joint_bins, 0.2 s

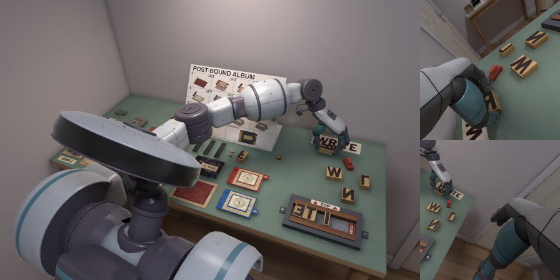R joints 80 87 -8 109 -93 90 -161, 605 -558 300, 0 0 -100, 100 0 0, 119, tips 21 -14 152, 30 130 154, 6 130 155. L joints 122 -2 -81 44 107 -67 -48, 894 -242 34, 0 0 -100, -2 100 0, 46, tips 21 -25 153, 30 -91 154, 6 -91 154. Torso joints 274. Camera -74 -317 817, 65 42 -64, 50 -86 -6

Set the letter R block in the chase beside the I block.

128 128 128 128 128 128 128 255 128 128 128 128 128 128 128 128 128 132 135 127 145 123 132 150 67 128 127 128 128 128 128 128 128 128 128
